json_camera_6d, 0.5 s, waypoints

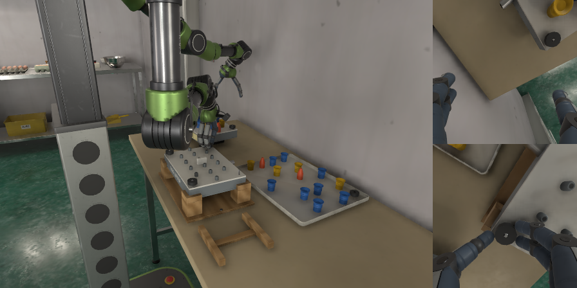R -28 -5 1099, -2 94 35, -44 30 -84, 28, tips 0 -23 145, 12 22 146, -12 22 146. L 59 -272 1542, -1 92 39, -98 -8 16, 126, tips 0 75 145, 12 -74 147, -12 -74 147. Base. Camera 535, 1 -92 -38
{"right": {"position": [-0.028, -0.005, 1.099], "rotation": [0.896, 0.175, -0.409, -0.444, 0.304, -0.843], "gripper": 0.028, "thumb": [0.000, -0.023, 0.145], "index": [0.012, 0.022, 0.146], "middle": [-0.012, 0.022, 0.146]}, "left": {"position": [0.059, -0.272, 1.542], "rotation": [-0.183, 0.379, -0.907, -0.983, -0.081, 0.165], "gripper": 0.126, "thumb": [0.000, 0.075, 0.145], "index": [0.012, -0.074, 0.147], "middle": [-0.012, -0.074, 0.147]}, "base": [0.000, 0.000, 0.000]}

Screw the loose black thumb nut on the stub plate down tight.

{"right": {"position": [-0.028, -0.005, 1.099], "rotation": [0.881, 0.186, -0.436, -0.473, 0.301, -0.828], "gripper": 0.007, "thumb": [0.000, -0.006, 0.139], "index": [0.012, 0.008, 0.142], "middle": [-0.012, 0.008, 0.142]}, "left": {"position": [0.059, -0.272, 1.542], "rotation": [-0.183, 0.379, -0.907, -0.983, -0.081, 0.164], "gripper": 0.126, "thumb": [0.000, 0.075, 0.145], "index": [0.012, -0.074, 0.147], "middle": [-0.012, -0.074, 0.147]}, "base": [0.000, 0.000, 0.000]}
